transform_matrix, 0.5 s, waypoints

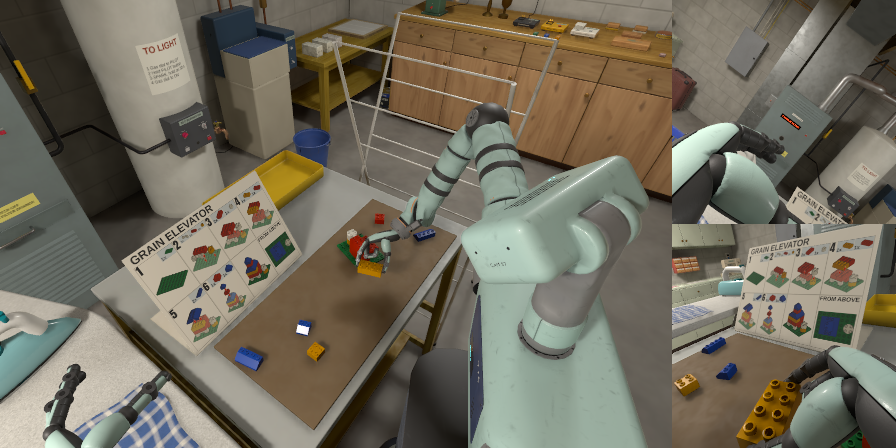R 314 -355 104, 6 78 -62, 100 -8 -1, 39, tips 13 5 105, 13 76 106, 5 38 53. L 509 206 495, 17 -98 -13, -98 -18 3, 81, tips 13 10 103, 18 -89 104, 3 -89 105. Base. Camera 228 335 893, 19 -71 -68, -97 -24 -1
right matrix: 0.057 0.997 0.057 0.314 0.618 -0.080 0.782 -0.355 0.784 -0.010 -0.620 0.104; gripper: 0.039; thumb: 0.013 0.005 0.105; index: 0.013 0.076 0.106; middle: 0.005 0.038 0.053
left matrix: 0.050 -0.984 0.172 0.509 -0.124 -0.177 -0.976 0.206 0.991 0.028 -0.131 0.495; gripper: 0.081; thumb: 0.013 0.010 0.103; index: 0.018 -0.089 0.104; middle: 0.003 -0.089 0.105
base: 0.000 0.000 0.000

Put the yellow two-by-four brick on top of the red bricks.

right matrix: 0.307 0.872 0.382 0.323 0.544 -0.490 0.681 -0.455 0.781 -0.001 -0.625 0.106; gripper: 0.024; thumb: 0.013 0.019 0.104; index: 0.014 0.061 0.105
left matrix: 0.049 -0.984 0.171 0.508 -0.123 -0.176 -0.977 0.205 0.991 0.027 -0.130 0.495
